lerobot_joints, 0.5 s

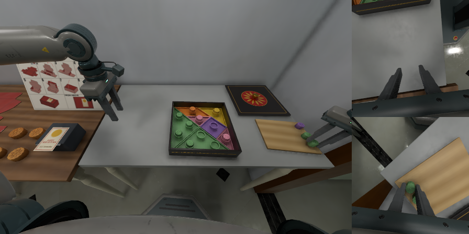R joints 111 90 -110 109 -90 90 -116, 434 -595 824, 0 0 -100, 72 69 0, 27. L joints 117 57 -104 129 -73 88 -18, 451 274 931, 0 0 -100, -100 -3 0, 49. Torso joints 567. Base. Camera 132 4 1289, 66 5 -75, 7 -100 0
{"right_j1.pos": 111.0, "right_j2.pos": 90.3, "right_j3.pos": -110.5, "right_j4.pos": 108.5, "right_j5.pos": -90.1, "right_j6.pos": 90.2, "right_j7.pos": -115.7, "right_grip.pos": 21, "left_j1.pos": 117.2, "left_j2.pos": 57.0, "left_j3.pos": -104.0, "left_j4.pos": 129.4, "left_j5.pos": -73.1, "left_j6.pos": 87.9, "left_j7.pos": -17.8, "left_grip.pos": 38, "t1.pos": 566.8, "forward.pos": 0.0, "left.pos": 0.0, "turn_left.pos": 0.0}

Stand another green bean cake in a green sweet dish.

{"right_j1.pos": 119.0, "right_j2.pos": 84.2, "right_j3.pos": -112.3, "right_j4.pos": 119.9, "right_j5.pos": -84.4, "right_j6.pos": 94.1, "right_j7.pos": -98.6, "right_grip.pos": 21, "left_j1.pos": 117.2, "left_j2.pos": 57.0, "left_j3.pos": -104.0, "left_j4.pos": 129.4, "left_j5.pos": -73.1, "left_j6.pos": 87.9, "left_j7.pos": -17.8, "left_grip.pos": 38, "t1.pos": 567.1, "forward.pos": 0.0, "left.pos": 0.1, "turn_left.pos": 0.0}
